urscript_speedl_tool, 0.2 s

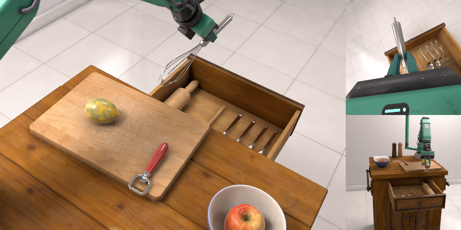R 142 593 886, 50 73 47, 66 3 -75, 20. Camera 1607, 5 72 70, 100 -8 0

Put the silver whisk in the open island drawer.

speedl(in_tool([-0.053, -0.016, 0.121, 0.04, -0.06, -0.55]), a=5)
rq_move(255)
